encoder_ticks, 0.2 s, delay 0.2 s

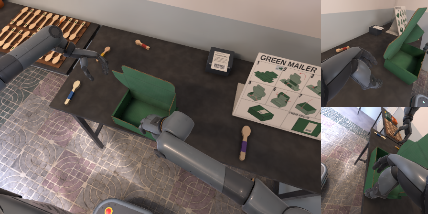R joints 56 72 -67 134 72 -49 8, 467 -71 899, -3 -7 -100, 37 93 -8, 64, tips 17 7 123, 27 87 124, 6 87 124, -16 87 121. L joints 57 61 -52 68 126 -68 -17, 649 246 919, -41 -47 -78, -80 60 6, 48, tips 17 -15 124, 26 -79 125, 6 -79 124, -15 -79 121. Torso joints 628. Base. Camera 209 -184 1659, 45 15 -88, 32 -95 0
2686,2869,1281,3575,2864,1485,2138,64,17,7,123,27,87,124,6,87,124,-16,87,121,2700,2747,1454,2816,3480,1271,1851,48,17,-15,124,26,-79,125,6,-79,124,-15,-79,121,628,0,0,2048

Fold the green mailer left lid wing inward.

2715,2718,1258,3493,2751,1432,2285,64,17,7,123,28,87,124,6,87,124,-17,87,121,2670,2712,1489,2776,3523,1361,1935,48,17,-15,124,27,-79,125,6,-79,125,-15,-79,121,628,0,0,2048
